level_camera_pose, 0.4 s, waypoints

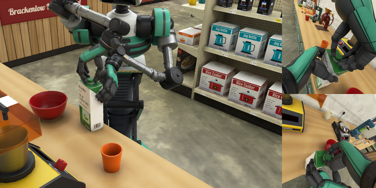R -165 464 957, -1 100 0, -99 -1 -12, 18, tips 15 32 123, 22 66 126, 4 64 125, -13 58 122, -28 60 109. L -159 517 960, -68 50 -54, -62 -1 78, 82, tips 15 5 125, 22 -92 125, 5 -93 126, -11 -93 122, -28 -87 109. Camera 670, 2 48 88, 100 -5 0
R459616489499600500401499488018t500500500i500500500m500500500r500500500l500500500 L460629490432550446438499578082t500500500i500500500m500500500r500500500l500500500

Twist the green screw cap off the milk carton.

R461616489500600501401500489000t505534483i497474490m501488495l500499500 L460630490432550447438499578067t497456499i499529498m500519498r500507500l501500501
